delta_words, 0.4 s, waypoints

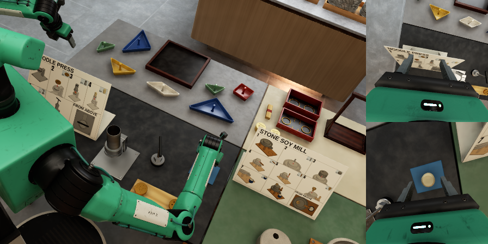R 329 1231 810, 17 95 27, 86 -1 -50, 72. L -352 911 1128, 14 92 37, 92 1 -38, 72. Base. Camera 1337, 13 76 63, 99 -17 0

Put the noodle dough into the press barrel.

R right 1 down 30 near 2 tipaway 0 L right 1 near 1 B500500500
